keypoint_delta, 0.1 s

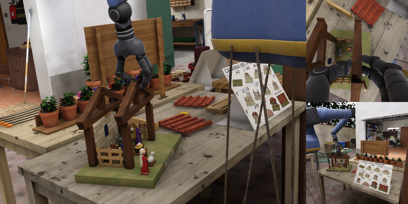R -80 262 1225, 10 97 22, 95 -3 -31, 17, tips 0 -21 176, 15 19 178, -15 19 178. Base. Camera 554, -2 26 96, 100 9 0

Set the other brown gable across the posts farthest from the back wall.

R499500501514500495486501504t500530485i500477491m500475489 B500500500
